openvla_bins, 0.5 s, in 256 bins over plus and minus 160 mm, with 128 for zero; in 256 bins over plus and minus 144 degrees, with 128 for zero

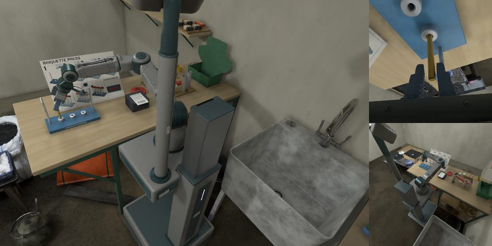R -683 -86 1139, -55 70 44, 24 65 -72, 18. Base. Camera 866, 11 -76 -65

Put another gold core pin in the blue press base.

151 79 122 127 131 131 75 128 128 128
